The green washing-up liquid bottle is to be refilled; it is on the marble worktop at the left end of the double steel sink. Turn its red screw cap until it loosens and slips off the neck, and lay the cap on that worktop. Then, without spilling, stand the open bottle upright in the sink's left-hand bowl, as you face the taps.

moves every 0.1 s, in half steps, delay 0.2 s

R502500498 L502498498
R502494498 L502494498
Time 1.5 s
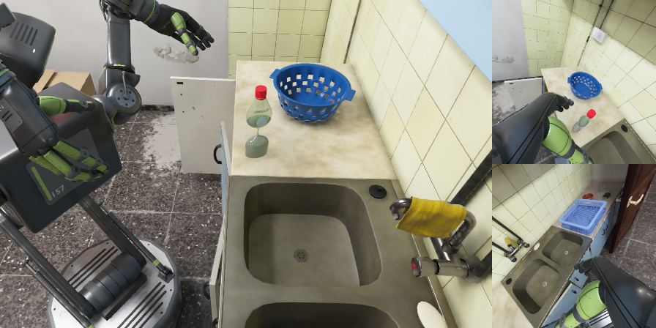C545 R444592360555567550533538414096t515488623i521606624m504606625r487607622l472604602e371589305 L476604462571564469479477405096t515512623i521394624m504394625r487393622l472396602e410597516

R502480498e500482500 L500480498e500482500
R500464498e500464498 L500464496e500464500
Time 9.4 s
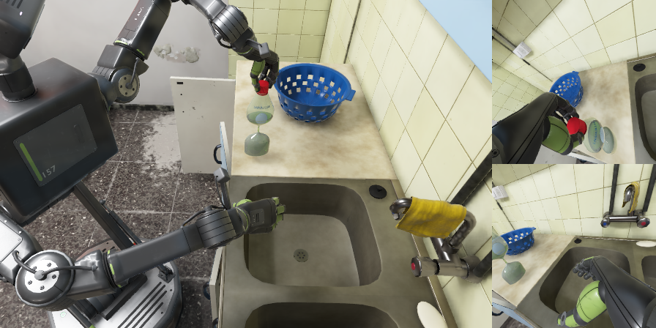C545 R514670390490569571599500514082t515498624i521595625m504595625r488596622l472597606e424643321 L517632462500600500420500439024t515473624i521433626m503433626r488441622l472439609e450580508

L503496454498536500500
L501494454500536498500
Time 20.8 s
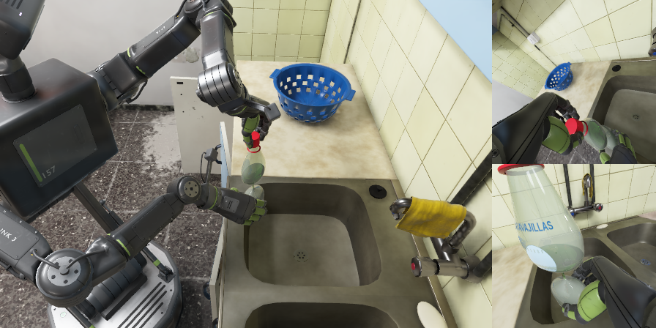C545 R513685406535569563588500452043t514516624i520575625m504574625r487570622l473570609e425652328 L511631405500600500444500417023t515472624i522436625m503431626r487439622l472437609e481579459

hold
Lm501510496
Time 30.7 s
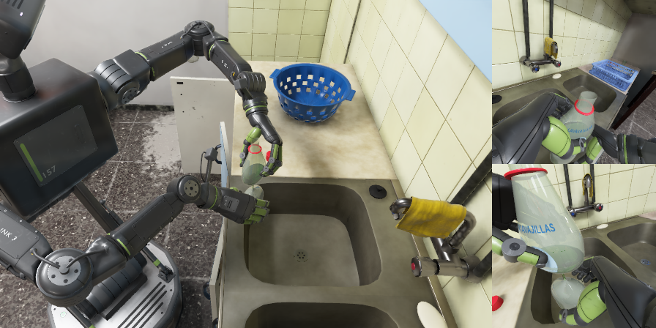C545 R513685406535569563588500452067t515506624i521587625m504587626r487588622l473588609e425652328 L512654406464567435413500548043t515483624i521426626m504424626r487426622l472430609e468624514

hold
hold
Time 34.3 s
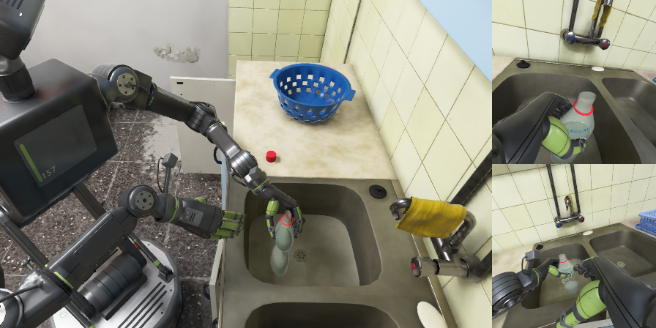C545 R494670384535569563588500452095t515492624i522602625m504602626r487602622l473598606e410643303 L536700389508567426401500489043t515483624i521426625m504424626r487425622l472430609e467679486

hold
hold
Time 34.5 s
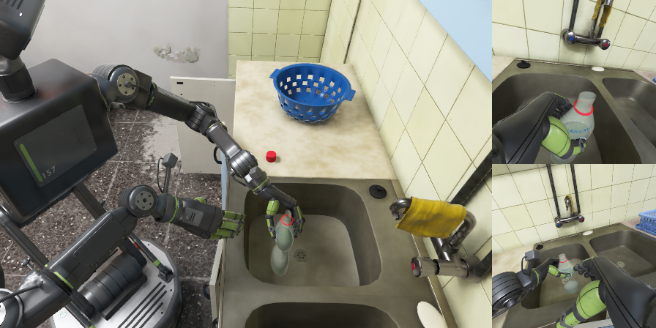C545 R494670384535569563588500452095t515492624i522602625m504602626r487602622l473598606e410643303 L536700389508567426401500489043t515483624i521426625m504424626r487425622l472430609e467679486

hold
L498498500
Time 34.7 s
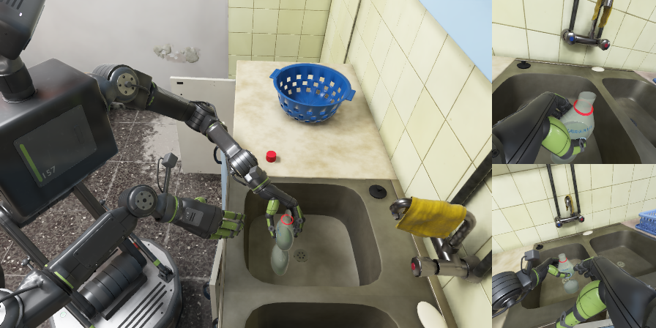C545 R494670384535569563588500452095t515492624i522602625m504602626r487602622l473598606e410643303 L536700389508567426401500489043t515483624i521426625m504424626r487425622l472430609e468679487

L498504500
L496508498
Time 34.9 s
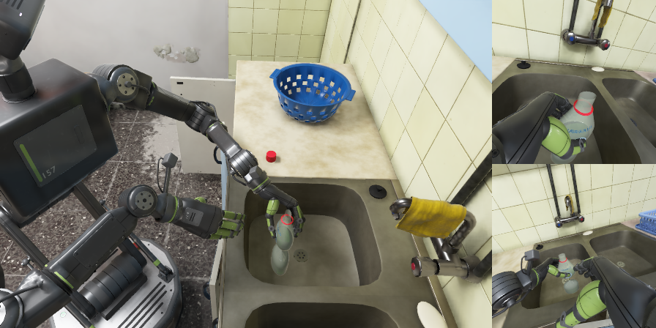C545 R494670384535569563588500452095t515492624i522602625m504602626r487602622l473598606e410643303 L536700389508567426401500489043t515483624i521426625m504424626r487425622l472430609e468679487

L496508498
L496508500t500476494
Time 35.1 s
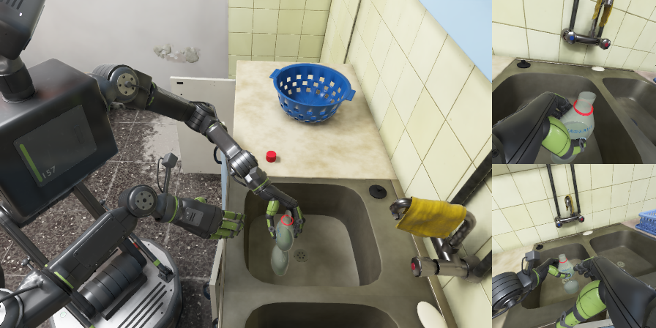C545 R494670384535569563588500452095t515492624i522602625m504602626r487602622l473598606e410643303 L536701389508567426401500489043t515483624i521426625m504424626r487425622l472430609e467679486

L498498500500500500500
hold
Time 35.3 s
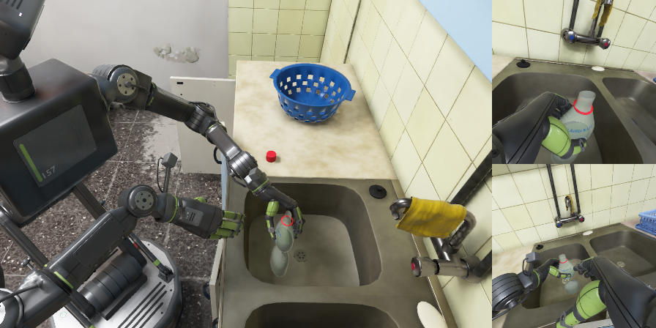C545 R494670384535569563588500452095t515492624i522602625m504602626r487602622l473598606e410643303 L536701389508567426401500489043t516483624i521426625m504424626r487426622l472430609e467680486

hold
hold
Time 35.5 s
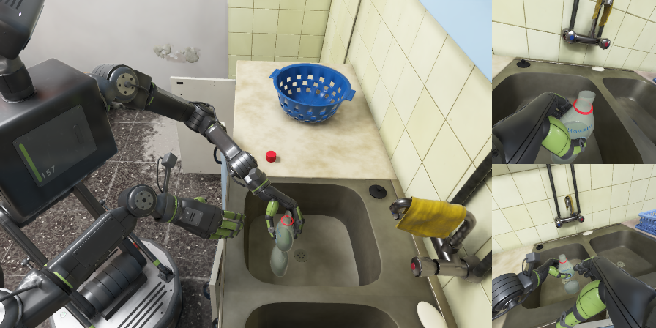C545 R494670384535569563588500452095t515492624i522602625m504602626r487602622l473598606e410643303 L536701389508567426401500489043t515483624i521426625m504424626r487426622l472430609e467680486

hold
hold
Lt499478495
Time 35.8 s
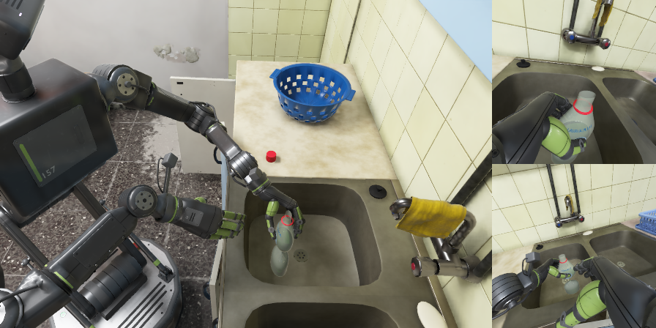C545 R494670384535569563588500452095t515492624i522602625m504602626r487602622l473598606e410643303 L536701389508567426401500489043t515483624i521426625m504424626r487426622l472430609e467680486

L498498500502500500500t499489498i500506499m500504499r500502500
Lt500501500i500499500m500499500r500499500
Lt500502500i500497500m500497500r500497500l500497500
L496498498t500504500i500496500m500496500r500495500l500495500
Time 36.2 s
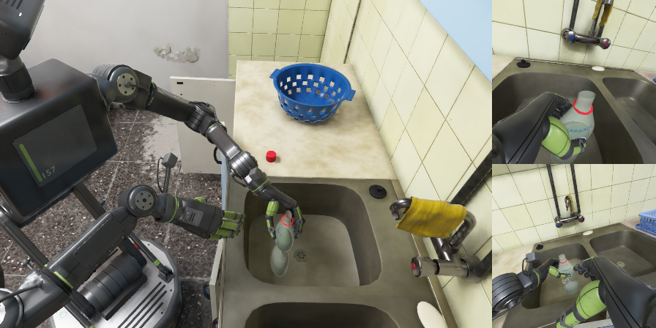C545 R494670384535569563588500452095t515492624i522602625m504602626r487602622l473598606e410643303 L536701389508567426401500489044t515484624i521426625m504424626r487426622l472430609e467679486

Lt500510500i500488500m500489500r500488500l500483500
Lt500510500i500489500l501485500
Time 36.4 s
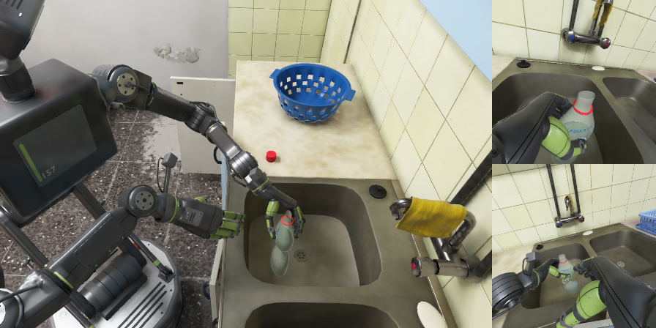C545 R494670384535569563588500452095t515492624i522602625m504602626r487602622l473598606e410643303 L536701389508567427401500489048t515486624i521424625m504422626r487424622l472428609e467680486

L498496500t500506500m500494500
Li500498500
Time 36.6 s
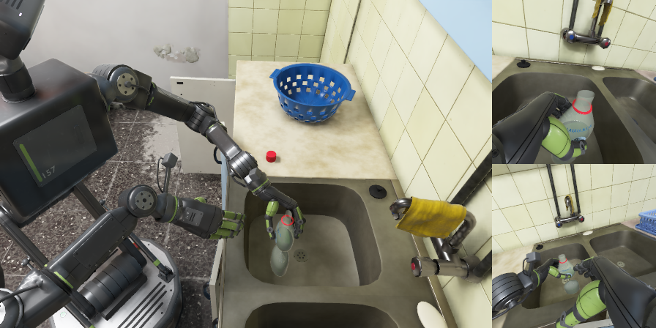C545 R494670384535569563588500452095t515492624i522602625m504602626r487602622l473598606e410643303 L536701389508567427401500489059t515491624i521417626m504416626r487417622l472418610e467680486

Lt500499500l500498500
Lt500500501r501499500l499497500
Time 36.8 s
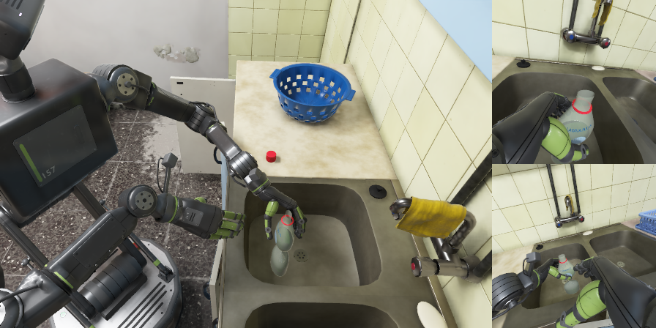C545 R494670384535569563588500452095t515492624i522602625m504602626r487602622l473598606e410643303 L536701389508567427401500489067t515495624i521413625m504412626r487413622l473412609e467680486

L498494504t500511500i500489500m500488500r501488500l499489496
L497488508l500491496
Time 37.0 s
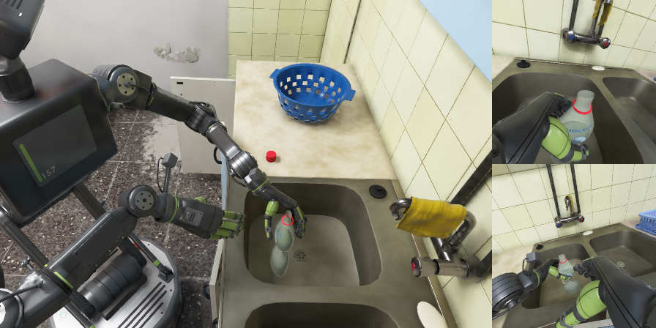C545 R494670384535569563588500452095t515492624i522602625m504602626r487602622l473598606e410643303 L536701389508567427401500489067t515494624i521413626m504412626r487412622l473411609e467680486

L495478520i500490500
L494466532l500497498
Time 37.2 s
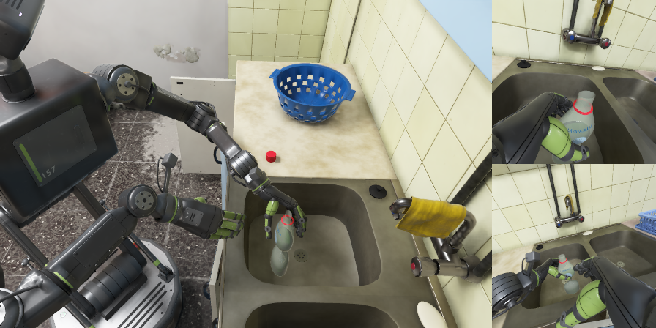C545 R494670384535569563588500452095t515492624i522602625m504602626r487602622l473598606e410643303 L536700390508567427401500489084t515502625i521404626m504403626r488403622l472404606e467679487

L493452547i500499500
L492438555
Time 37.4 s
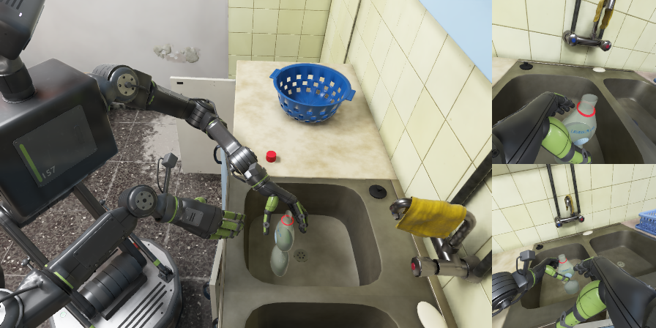C545 R494670384535569563588500452095t515492624i522602625m504602626r487602622l473598606e410643303 L536698392508567427401500489089t515505624i521401626m504401626r488401622l472402605e467678489

L493424553l500499500
L495412542
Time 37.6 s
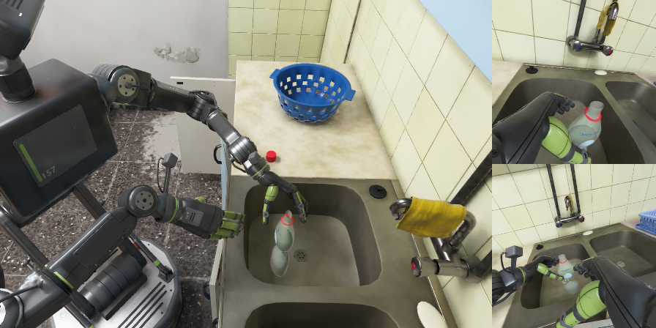C545 R494670384535569563588500452095t515492624i522602625m504602626r487602622l473598606e410643303 L535692398508567427401500489090t515505624i521401626m504400626r488401622l472401605e467673494

L494414532
L496424524
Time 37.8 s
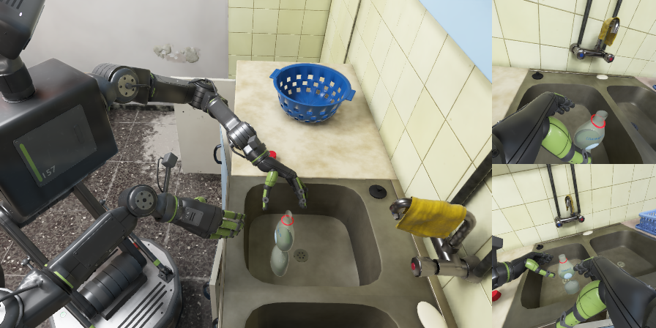C545 R494670384535569563588500452095t515492624i522602625m504602626r487602622l473598606e410643303 L534681405508567427401500489090t515505624i521401626m504400626r488401622l472400605e468662503

L497440518
L497460512498500500500
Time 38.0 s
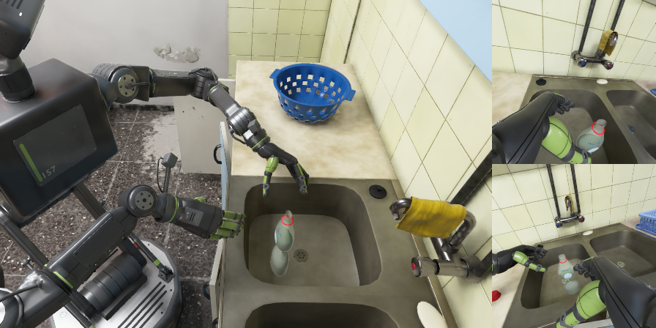C545 R494670384535569563588500452095t515492624i522602625m504602626r487602622l473598606e410643303 L534675407508568427401500489090t515505624i521401626m504400626r488401622l472400605e469659505

L496480506
L498490500500500500500
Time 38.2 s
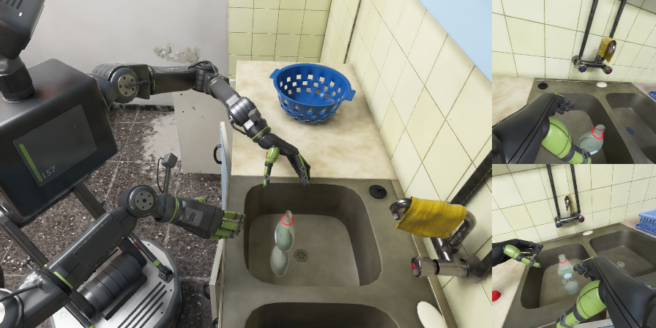C545 R494670384535569563588500452095t515492624i522602625m504602626r487602622l473598606e410643303 L534668409508567426401500489090t515505624i521401626m504400626r488401622l472400605e469652508

L498496498
hold
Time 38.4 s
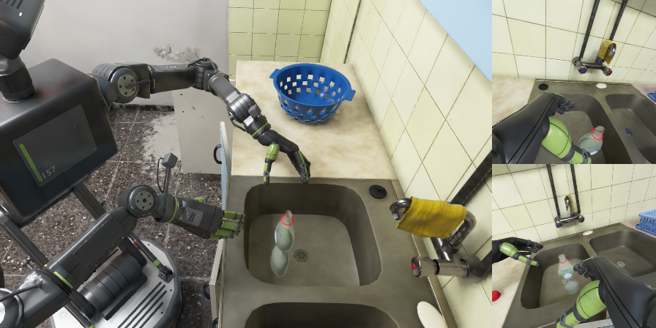C545 R494670384535569563588500452095t515492624i522602625m504602626r487602622l473598606e410643303 L534667409508567426401500489090t515505624i521401626m504400626r488401622l472400605e469652508

hold
hold
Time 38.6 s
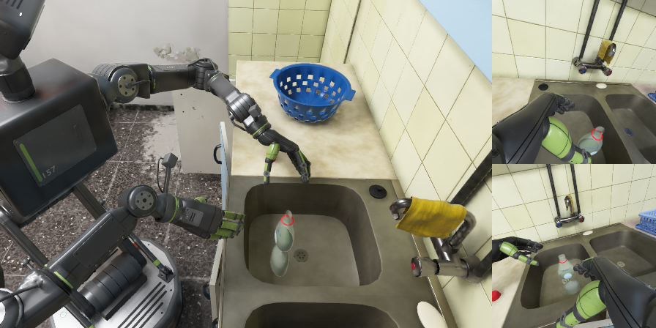C545 R494670384535569563588500452095t515492624i522602625m504602626r487602622l473598606e410643303 L534667409508567426401500489090t515505624i521401626m504400626r488401622l472400605e469652508

hold
L498498500
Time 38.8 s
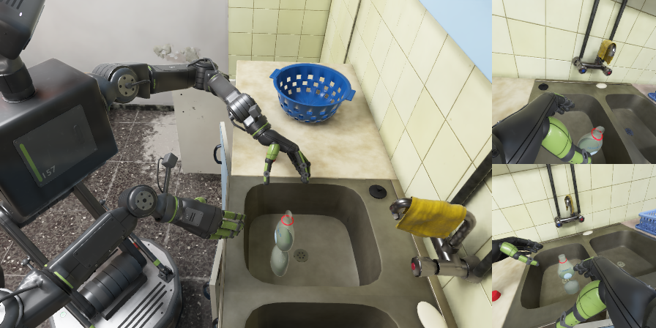C545 R494670384535569563588500452095t515492624i522602625m504602626r487602622l473598606e410643303 L534667409508567426401500489090t515505624i521401626m504400626r488401622l472400605e469652508

hold
hold
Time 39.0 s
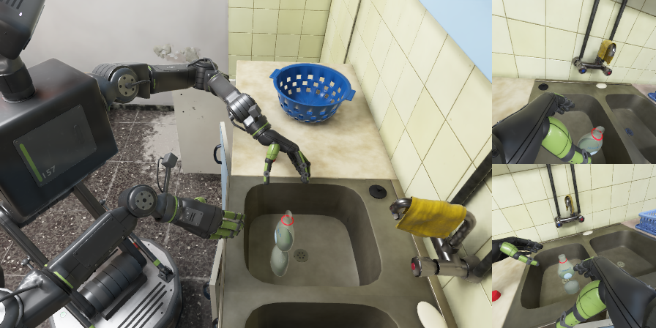C545 R494670384535569563588500452095t515492624i522602625m504602626r487602622l473598606e410643303 L534667409508567426401500489090t515505624i521401626m504400626r488401622l472400605e469652508

hold
hold
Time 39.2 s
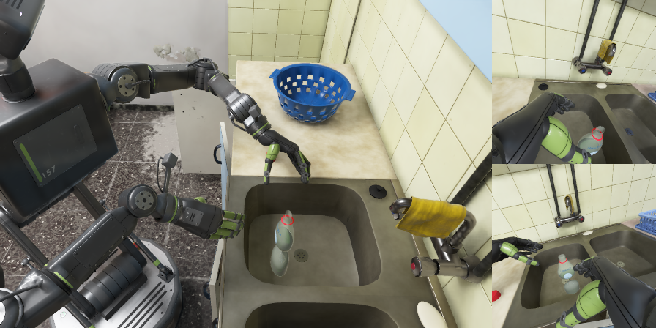C545 R494670384535569563588500452095t515492624i522602625m504602626r487602622l473598606e410643303 L534668409508567426401500489090t515505624i521401626m504400626r488401622l472400605e469652508

hold
hold
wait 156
done
